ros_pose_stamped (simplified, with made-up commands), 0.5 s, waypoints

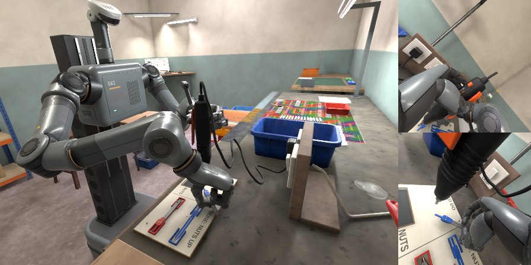R 665 -300 19, -1 -1 -100, 84 54 -2, 0, tips 17 34 108, 24 53 109, 6 45 63, -13 39 58. L 606 -230 211, 14 -99 3, -99 -14 -2, 40, tips 17 -20 124, 26 -77 125, 6 -77 124, -14 -43 57. Base. Camera 816 -664 370, -42 83 -37, 90 43 -5
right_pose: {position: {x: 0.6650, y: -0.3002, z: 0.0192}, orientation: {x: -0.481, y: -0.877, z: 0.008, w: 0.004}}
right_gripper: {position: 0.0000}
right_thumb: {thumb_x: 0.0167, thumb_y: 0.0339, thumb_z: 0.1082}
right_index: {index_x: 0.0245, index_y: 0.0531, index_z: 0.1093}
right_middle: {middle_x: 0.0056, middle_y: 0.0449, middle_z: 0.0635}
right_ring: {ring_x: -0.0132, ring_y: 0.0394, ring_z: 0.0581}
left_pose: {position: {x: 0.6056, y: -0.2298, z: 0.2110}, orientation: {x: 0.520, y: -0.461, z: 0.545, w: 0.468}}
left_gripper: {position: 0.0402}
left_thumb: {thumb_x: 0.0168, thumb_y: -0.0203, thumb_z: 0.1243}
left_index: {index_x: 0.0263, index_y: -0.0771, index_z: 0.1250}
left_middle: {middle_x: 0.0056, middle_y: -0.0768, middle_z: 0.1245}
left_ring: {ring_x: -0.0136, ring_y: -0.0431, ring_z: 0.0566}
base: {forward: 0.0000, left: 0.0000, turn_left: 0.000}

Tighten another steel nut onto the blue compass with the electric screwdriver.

right_pose: {position: {x: 0.6925, y: -0.3452, z: 0.0155}, orientation: {x: -0.481, y: -0.877, z: 0.008, w: 0.003}}
right_gripper: {position: 0.0001}
right_thumb: {thumb_x: 0.0179, thumb_y: 0.0418, thumb_z: 0.1044}
right_index: {index_x: 0.0235, index_y: 0.0456, index_z: 0.1045}
right_middle: {middle_x: 0.0056, middle_y: 0.0449, middle_z: 0.0634}
right_ring: {ring_x: -0.0134, ring_y: 0.0399, ring_z: 0.0580}
left_pose: {position: {x: 0.6516, y: -0.2710, z: 0.2101}, orientation: {x: 0.519, y: -0.462, z: 0.546, w: 0.468}}
left_gripper: {position: 0.0253}
left_thumb: {thumb_x: 0.0201, thumb_y: -0.0433, thumb_z: 0.1193}
left_index: {index_x: 0.0254, index_y: -0.0660, index_z: 0.1233}
left_middle: {middle_x: 0.0056, middle_y: -0.0667, middle_z: 0.1219}
left_ring: {ring_x: -0.0135, ring_y: -0.0432, ring_z: 0.0567}
